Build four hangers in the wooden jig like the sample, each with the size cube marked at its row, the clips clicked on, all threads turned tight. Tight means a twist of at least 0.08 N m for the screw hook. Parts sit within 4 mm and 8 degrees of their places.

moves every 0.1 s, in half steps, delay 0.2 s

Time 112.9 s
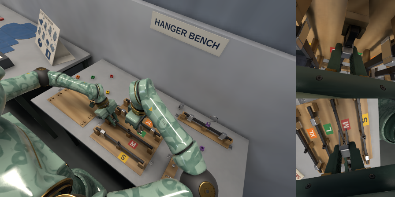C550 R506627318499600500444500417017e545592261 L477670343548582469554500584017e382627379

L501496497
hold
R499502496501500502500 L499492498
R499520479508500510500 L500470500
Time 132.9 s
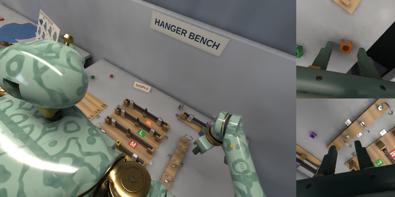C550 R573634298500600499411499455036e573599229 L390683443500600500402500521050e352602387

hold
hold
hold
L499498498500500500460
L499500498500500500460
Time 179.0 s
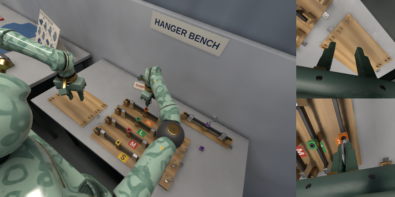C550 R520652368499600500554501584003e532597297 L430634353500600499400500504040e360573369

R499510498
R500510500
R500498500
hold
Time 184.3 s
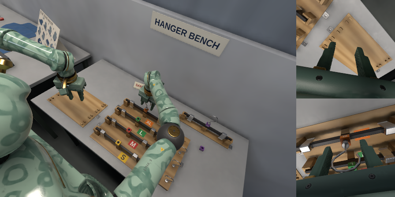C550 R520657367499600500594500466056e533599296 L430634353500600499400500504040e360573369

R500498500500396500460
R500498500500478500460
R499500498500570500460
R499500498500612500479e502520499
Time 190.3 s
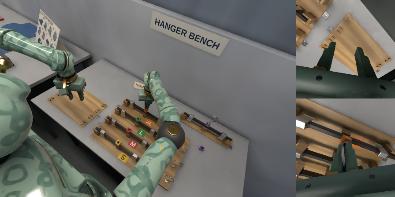C550 R520657367500600500598500483003e532598296 L430634353500600499400500504040e360573369

R499500498500620500500
R499500498500620500500
R499500498500620500500
R497500499500620500500
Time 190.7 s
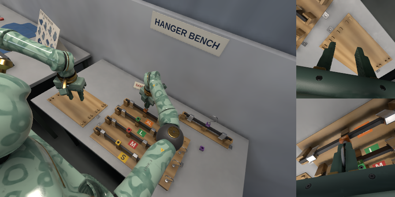C550 R520657367499600500548500412003e532602296 L430634353500600499400500504040e360573369

R498500501500618500500
R498500501499618498500
R498500501499604498540
R498502501500520500540
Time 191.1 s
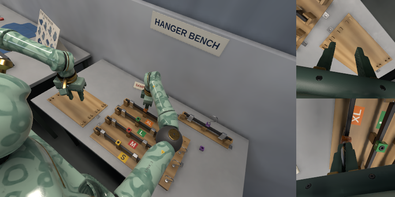C550 R520657366499600499461499408003e532605296 L430634353500600499400500504040e360573369

R498500501500430500538e500498500
R499496498499388498500
R499498498499380498500
R500498500500380500500
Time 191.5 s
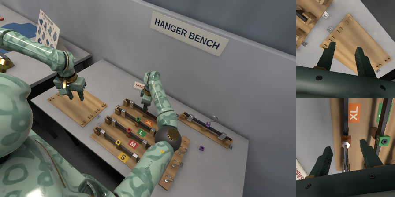C550 R519658367500600499487499401056e532604296 L430635353500600499400500504040e359573369

R502498499501390502500
R501500497500432500500
R499498498502474499500
hold
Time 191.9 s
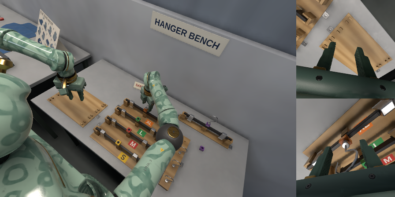C550 R520658367500600499558500418056e532601296 L430634353500600499400500504040e360573369

R500498500
R500500500500494500500
R500500500498452501500
R500498500498406501500
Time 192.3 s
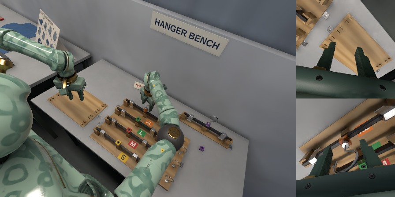C550 R520658367500600500561500421056e533601296 L430634353500600499400500504040e360573369

R499498498500386500500
R499498498502382499500
R500498500500380500500
R500498500500396500460
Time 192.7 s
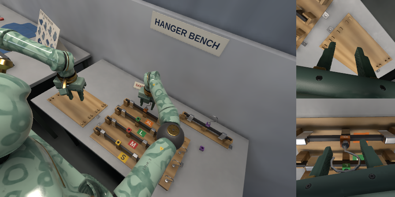C550 R520658367499600500599501487056e533598296 L430634353500600499400500504040e360573369

R499498498500480500460
R499500498500570500460e501514497
R499500498500612500500
R500500500500620500500
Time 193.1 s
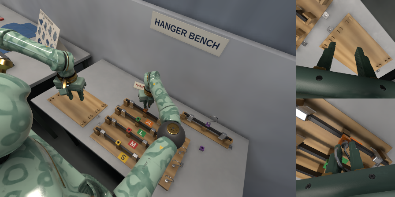C550 R519657367499600500600501504008e532598296 L430634353500600499400500504040e359573369

R500500500500620500500
R500500500500620500500
R500500500500620500500
R500502500502618499500
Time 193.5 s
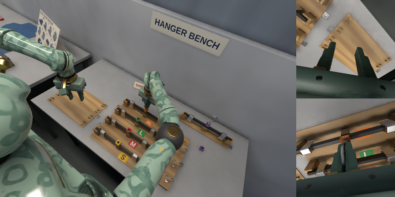C550 R520658367499600499566500425003e532601296 L430634353500600499400500504040e360573369

R499502498502618499500
R500502500500620500500e496524501
R500502500500620500500
R498502501500604500540
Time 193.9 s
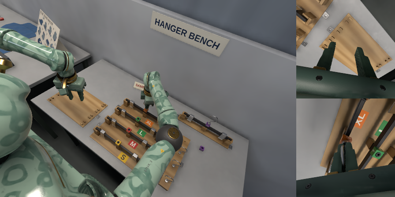C550 R520658367500600499482499402003e532604296 L430634353500600499400500504040e360573369

R498500501502520499540
R498500501503430501540
R499498498500388500514
R501498497500380500500
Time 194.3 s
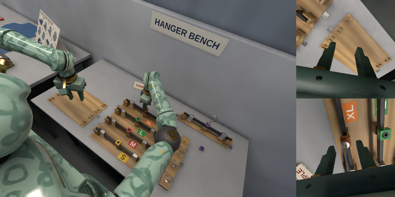C550 R519658367499600500465499406051e532605296 L430635353500600499400500504040e360573369

R500498500500380500500
R500498500500382500500
R499498498500382500500
R499498498500380500500
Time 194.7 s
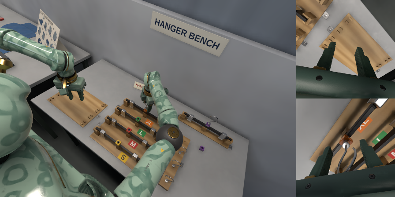C550 R519658367499600500552500414056e532601296 L430634353500600499400500504040e360573369

R499500498500380500500
R500498500500380500500e499494503
R500498500500380500500
R500500500500398500460
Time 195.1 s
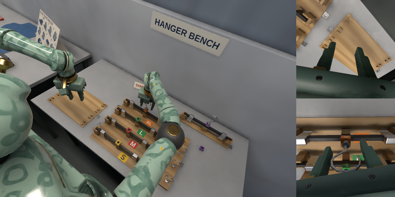C550 R519658367499600500599501487056e532599296 L430635353500600499400500504040e360573369

R500498500500480500460
R499498498500568500462
R499500498500612500500
R502500499500620500500
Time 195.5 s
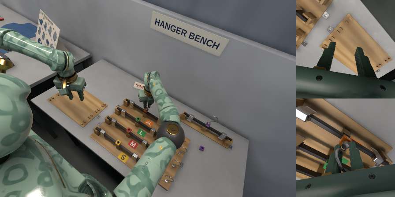C550 R519658367499600499600501505008e532598296 L430634353500600499400500504040e360573369

R499500498500620500500
R497500499502620499500
R499500498502620499500
R499502498500620500500e498522501
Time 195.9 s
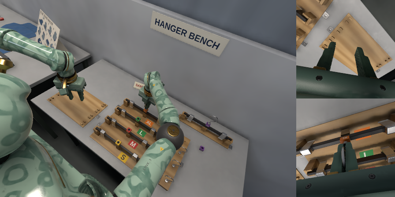C550 R520658367499600500566500425003e533601296 L430634353500600499400500504040e360573369

R498502501498620501500
R498502501497620499500
R496502501499618498500
R496502501499602498540
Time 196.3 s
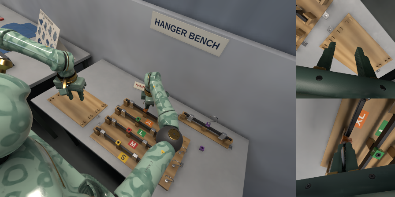C550 R520658366498600500482499402003e532605296 L430634353500600499400500504040e360573369

R498502501499520498540
R498500501499432498535
R499496498499388498500
R501496497500380500500
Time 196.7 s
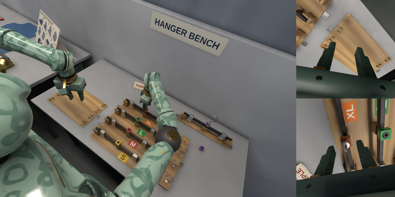C550 R519658367499600499465499406048e532605296 L430635353500600499400500504040e359573369

R502498499500380500500
R500500500500390500500
R500498500500430500500
R500498500
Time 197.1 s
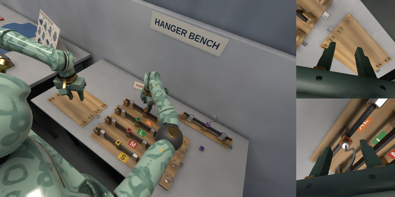C550 R519658367499600499550499413056e532601296 L430635353500600499400500504040e359573369

hold
hold
R499498498500450500500e503502497
R499498498500400500500
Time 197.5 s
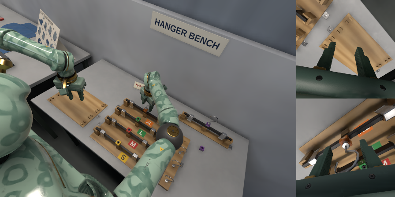C550 R520658367499600499559500419056e532601296 L430635353500600499400500504040e360573369

R499498498500382500500
R500498500500382500500
R500498500500380500500
R499500498500396500460
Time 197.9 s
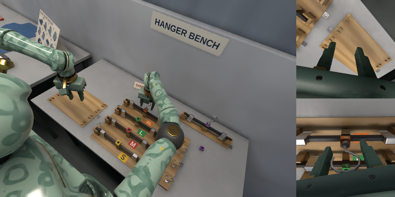C550 R519658367500600499599500487056e532599296 L430634353500600499400500504040e360573369

R499498498500480500460
R500498500500570500462
R500500500502612499500
R499502498502620499500
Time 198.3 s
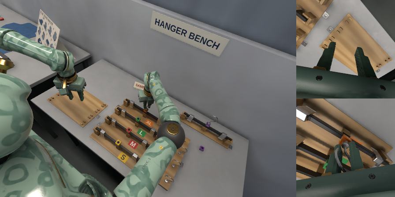C550 R519658367499600499600501505003e532598296 L430634353500600499400500504040e360573369

R499502498500620500500e499520498
R499502498500620500500
R500502500500620500500
R500502500500620500500
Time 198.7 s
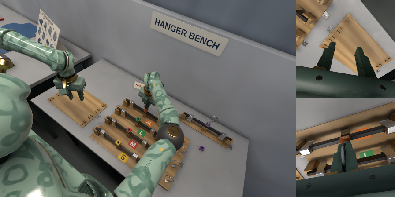C550 R520658367500600500566500425003e532601296 L430634353500600499400500504040e359573369

R500502500500618500500
R497502499500618500500
R497502499500620500500
R498502501500604500540
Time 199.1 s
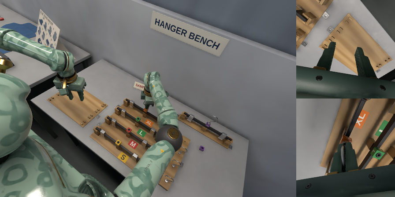C550 R520658367499600500483499402003e532604296 L430634353500600499400500504040e360573369

R498502501500524500540
R498500501500438500540e500500500
R500498500500398500523
R501498497500390500500
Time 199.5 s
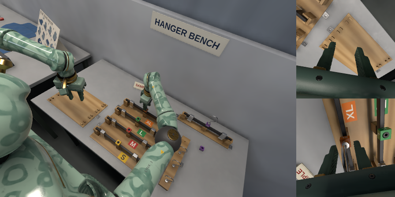C550 R519658367499600499463499407043e532605296 L430635353500600499400500504040e360573369

R501498497500390500500
R500498500502390499500
R500498500502392499500
R499498498499392498500
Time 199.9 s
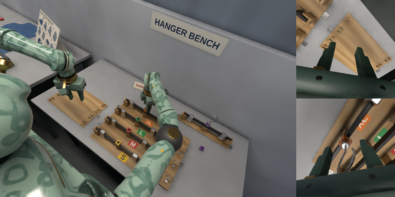C550 R520658367499600500543500410056e532602296 L430634353500600499400500504040e359573369

R500498500499390498500
R500500500500390500500
R500498500500390500500
R499498498500390500500
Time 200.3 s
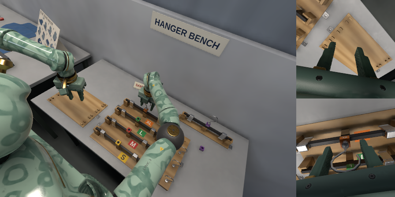C550 R519658367500600500595500470056e532599296 L430635353500600499400500504040e360573369

R499498498500390500500
R500498500500398500460
R499500498500436500460
R499500498500478500460
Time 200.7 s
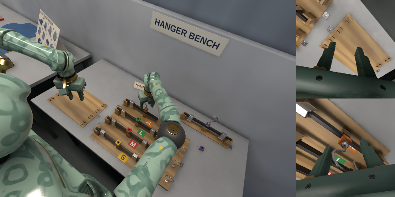C550 R520658367500600500588501548056e532596296 L430634353500600499400500504040e360573369

hold
R500498500
hold
R500498500500500500474
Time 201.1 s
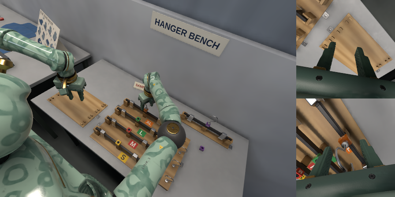C550 R520658367499600500583501556026e532596296 L430634353500600499400500504040e360573369

R499498498
R500498500500508500500
R500498500500546500500e500512500
R500500500502588499500
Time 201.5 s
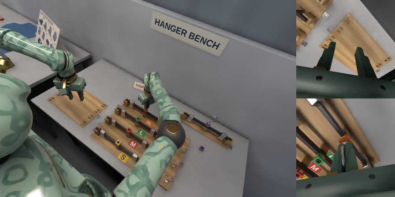C550 R519658367499600499584501554003e532596296 L430634353500600499400500504040e359573369

R500500500502608499500
R500500500500610500500
R501500502500610500500
R500500500502610499500
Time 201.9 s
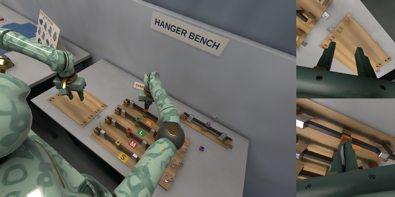C550 R519658367499600499599501484003e532599296 L430634353500600499400500504040e359573369

R502500499502610499500
R502500499500612500500
R501500502500612500500
R500500500502610499500
